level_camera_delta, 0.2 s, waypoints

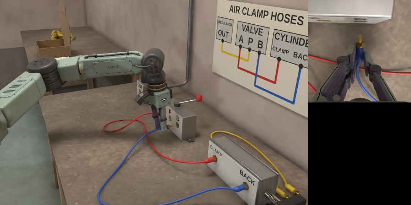R 28 516 969, 12 99 6, 43 0 -90, 14. Base. Camera 579, 0 40 92, 100 0 0

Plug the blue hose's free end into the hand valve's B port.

R501500500500500500486 B500500500
